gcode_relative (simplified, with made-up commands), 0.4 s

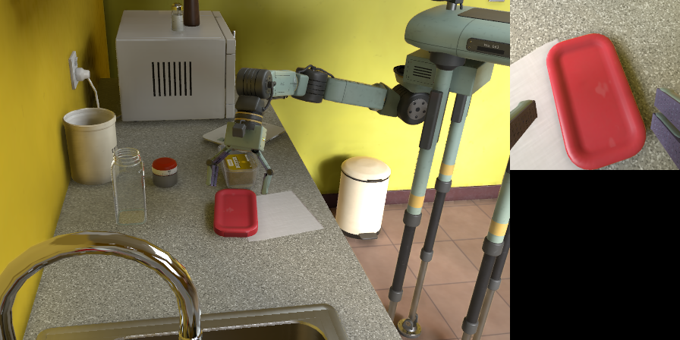R 331 744 60, -19 46 -87, 93 37 0, 113. Camera -315 1574 647, 52 -72 -46, -80 -60 4

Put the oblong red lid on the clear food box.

G91 G1 X0.1 Y3.1 Z-1.9 A-3.3 B-1.2 C12.2 S113.2
